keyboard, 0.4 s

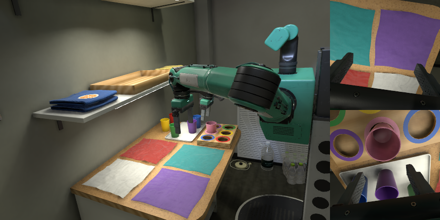R 206 470 1303, -14 99 8, -52 0 -86, 74. L 48 342 862, 0 100 0, -51 0 -86, 110. Base. Camera 601, -3 30 95, 100 10 0

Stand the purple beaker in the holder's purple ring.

R> a56 f3 w43 i1
